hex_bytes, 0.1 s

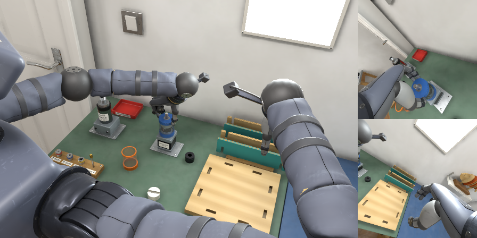R 226 520 549, 0 100 0, 49 0 87, 56, tips 15 12 124, 24 83 125, 6 82 125, -10 40 66, -21 39 60. L -32 702 855, 0 100 1, 69 0 -72, 51, tips 14 -13 124, 24 -79 126, 6 -79 126, -11 -43 56, -22 -42 51. Base. Camera 849, 1 64 77, 100 -2 0

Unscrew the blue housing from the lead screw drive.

8008008008008008006B48008008008008008008008008008008008008008008008067F97FF7FC7F098F6978038178008027E98028007EA803800800800800800800800800800
